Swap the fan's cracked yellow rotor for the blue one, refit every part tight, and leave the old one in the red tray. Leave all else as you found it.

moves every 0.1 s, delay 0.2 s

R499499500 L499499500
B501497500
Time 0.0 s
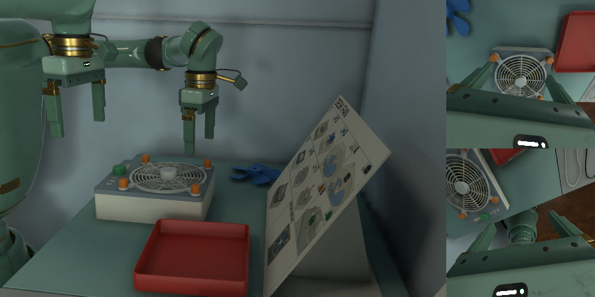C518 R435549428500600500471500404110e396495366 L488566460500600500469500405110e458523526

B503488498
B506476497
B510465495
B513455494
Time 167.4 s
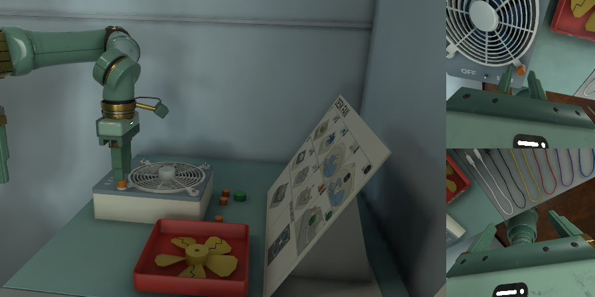C518 R427549351500600500465500406110e383492292 L451578445500600500489500401032e430516514

L554504498
L554508498
L554509497
L554510497
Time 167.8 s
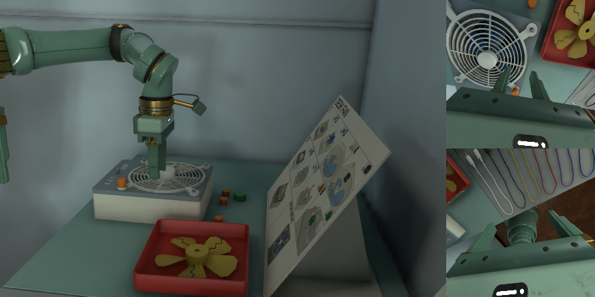C518 R427549351500600500465500406110e383492292 L476579443499600500489500401040e437516506

L552514497
L542522498
L531529499
L520528500
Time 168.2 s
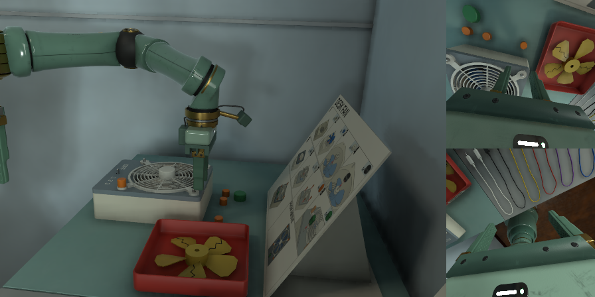C518 R427549351500600500465500406110e383492292 L495586441499600500489499401040e445519494

L512522500501500498500
L505512500
L501504500500500499500
hold
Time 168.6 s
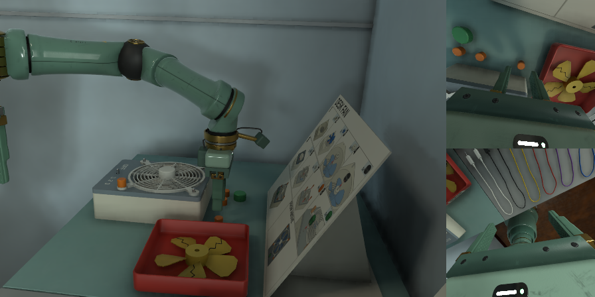C518 R427549351500600500465500406110e383492292 L500594441500600500489500401040e448524489

L499499501
hold
hold
hold
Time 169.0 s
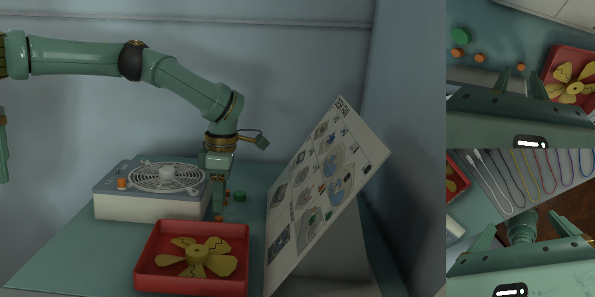C518 R427549351500600500465500406110e383492292 L500594441500600500489500401040e448524490

L499510500
L499519500
L500520501e502506496
L500516501
L500510500
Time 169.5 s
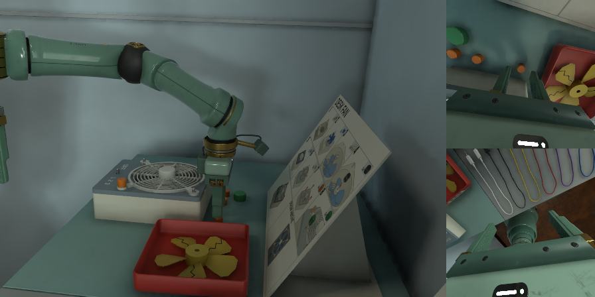C518 R427549351500600500465500406110e383492292 L500599441500600500489500401040e448526489

L499506500
hold
hold
L500500500500500500460
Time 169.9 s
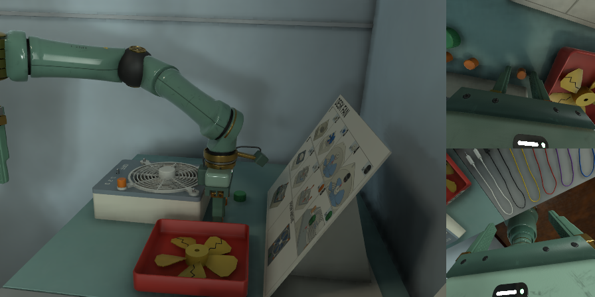C518 R427549351500600500465500406110e383492292 L500603441500600500489500401040e448528488

hold
hold
L499499500
hold
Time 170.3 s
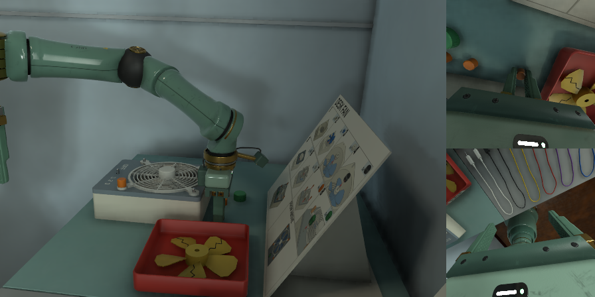C518 R427549351500600500465500406110e383492292 L500604441500600500489500401018e448528488

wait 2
L499487500
L497473500
L492459500
L486453500
